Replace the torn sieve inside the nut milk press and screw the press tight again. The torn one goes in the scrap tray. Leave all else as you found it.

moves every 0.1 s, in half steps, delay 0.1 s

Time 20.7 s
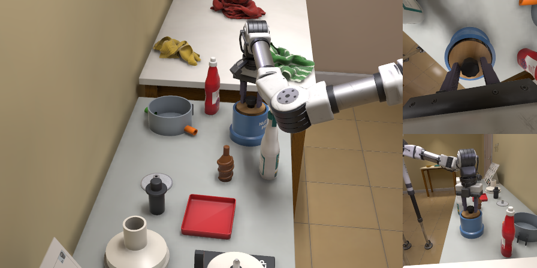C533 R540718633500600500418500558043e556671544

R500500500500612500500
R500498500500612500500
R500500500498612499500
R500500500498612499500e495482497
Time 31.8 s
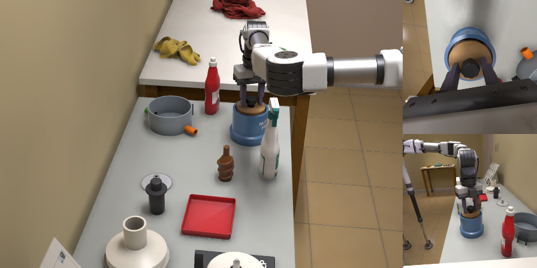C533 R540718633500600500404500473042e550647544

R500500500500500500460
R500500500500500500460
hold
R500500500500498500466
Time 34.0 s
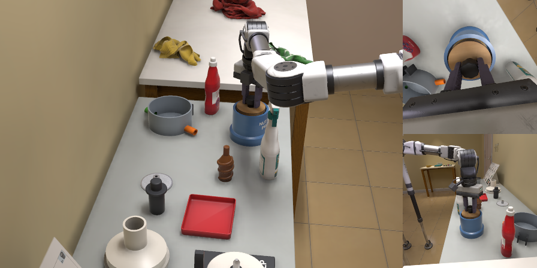C533 R540718633500600500585500447031e551653543

R500498500499388502500
R500498500499388502500
R500498500499388502500e504520500
R500498500499390502500
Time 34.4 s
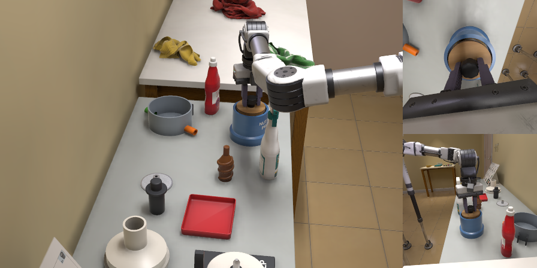C533 R540718633501600500596499528031e552657543

R500498500499390502500
R500498500499388502500
R500498500499388502500
R500498500499388502500e506522505
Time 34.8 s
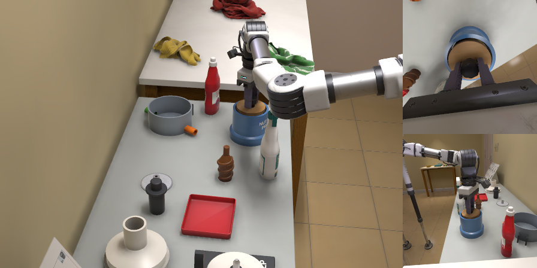C533 R540718633501600501545499590031e553661543

R500498500498388504500
R500498500496388503500
R500496500497388501500
R500496500497388501500
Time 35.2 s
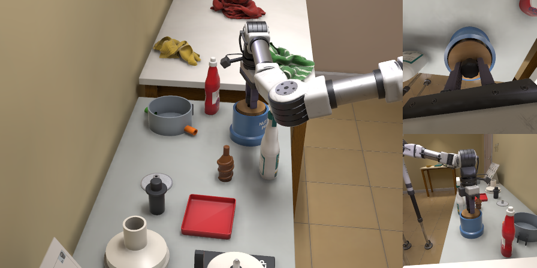C533 R540718633500600501464499593031e554666543

R500494500498388499500
R500492500498388499500e511526510
R502492501498396499500
R502492501500434500500
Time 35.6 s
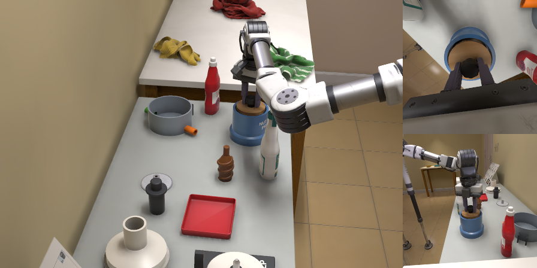C533 R540718633500600500407500536031e556671544

R500492500500476500500
hold
hold
R500498500
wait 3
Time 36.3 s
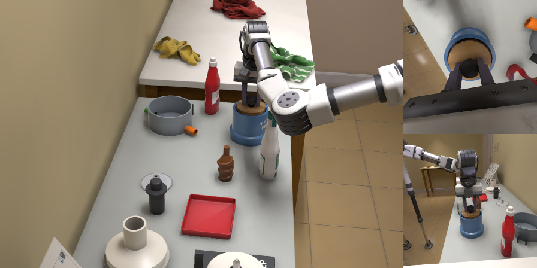C533 R540718633500600500402500518031e557673545

R500500500
hold
hold
hold
R500500500500500500511
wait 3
R500500500500510500500
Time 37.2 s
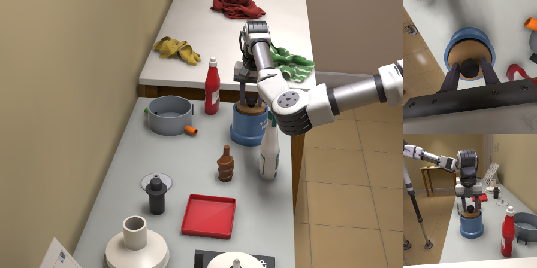C533 R540718633500600500402500518042e557673545

R501496498500550500500
R503494499498590499500
R503496499499608497500
R500498500501612498500
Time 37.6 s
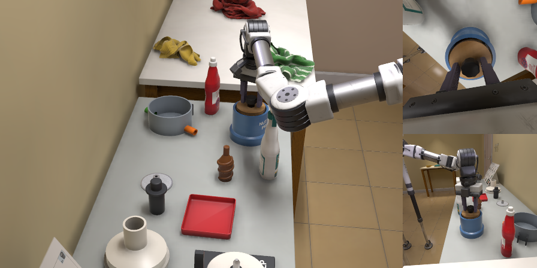C533 R540717633500600500419500559042e556670544

R498500499500612500500
R500500500500612500500e493478496
R500500500501612498500
R500502500501612498500
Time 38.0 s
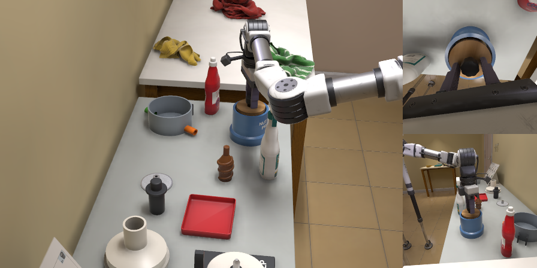C533 R540717633500600500489500599042e554664543

R500500500500612500500
R500500500500612500500e496486498
R500500500500612500500
R500502500500612500500
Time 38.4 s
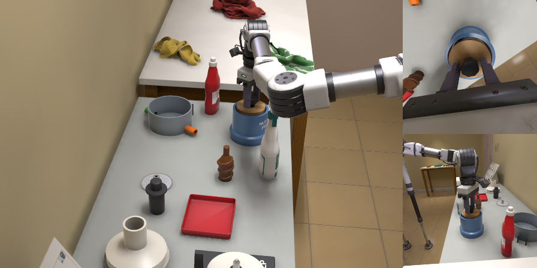C533 R540717633500600500567500575042e553660543

R500500500498612499500
R500498500499612497500
R500500500501612498500e497490501
R498500499501612498500
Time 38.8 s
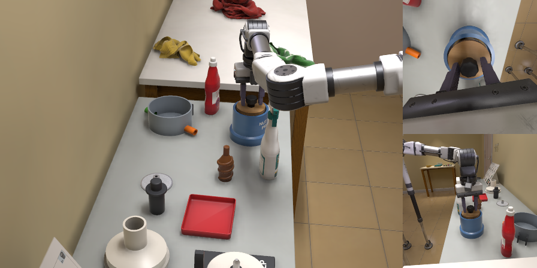C533 R540717633500600500600500501042e552656543

R500500500500612500500
R500500500500612500500
R500500500500612500500
R500500500501612498500e499494502
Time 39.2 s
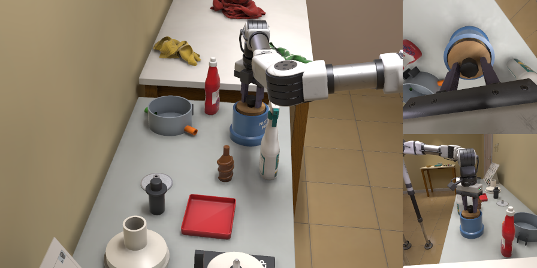C533 R540717633500600500568500426042e551653543

R500502500498612499500
R500502500498610499500
R500500500500612500500
R500500500501612498500
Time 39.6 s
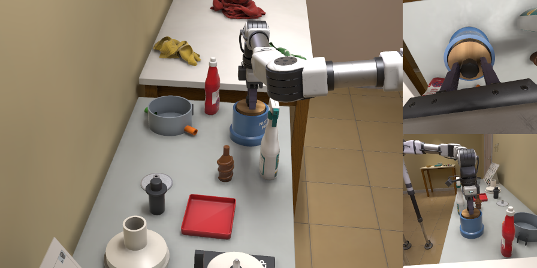C533 R540718633500600500492500400042e551650543

R500500500501612498500e499498502
R500500500500612500500
R500500500500612500500
R500500500500600500500
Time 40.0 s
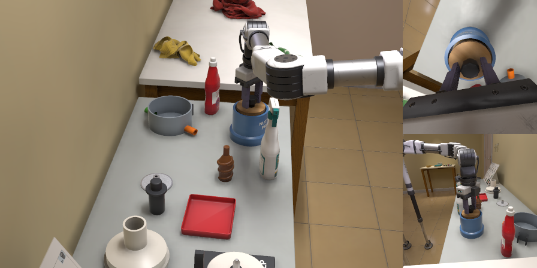C533 R540718633500600500420500439042e551649543

R500500500500560500500
R500500500500522500500
hold
R500500500500500500460
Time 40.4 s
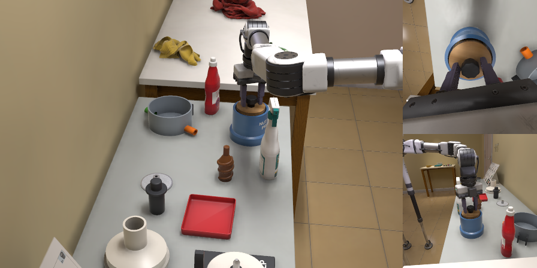C533 R540718633500600500404500473042e550647543

R500500500500498500460
R500500500500498500460
R500500500500500500500
R500500500500500500466
hold
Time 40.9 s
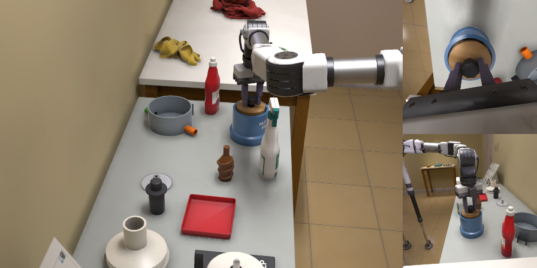C533 R540718633500600500404500473032e550647543

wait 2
R501500498500454500500
R501500498500408500500
R500500500500390500500e502516501
R500500500500388500500
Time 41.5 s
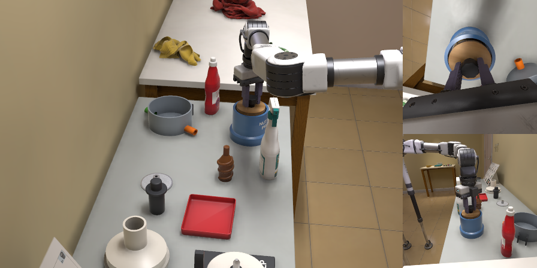C533 R540718633500600500418500443032e550647543

R500500500500388500500
R501500498499388502500
R501500498499388502500
R501500498499388502500
